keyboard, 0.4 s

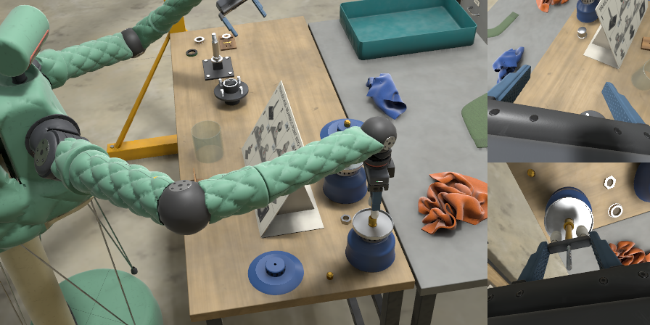R 249 1160 1171, 1 100 0, -1 0 100, 62. L -64 1037 1919, 53 66 -53, -84 31 -45, 110. Camera 1388, -5 65 75, 100 8 0

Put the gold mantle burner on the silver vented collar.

R> d1 f2 e35 x4
